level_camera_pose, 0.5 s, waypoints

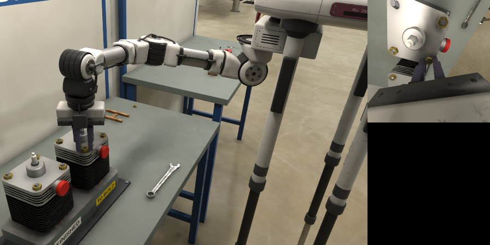R -228 470 697, 0 100 0, 99 0 16, 20. Base. Camera 695, 4 48 88, 100 -8 0
R443618424500600500599500516020 B500500500

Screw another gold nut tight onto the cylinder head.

R443618424500600500583500555026
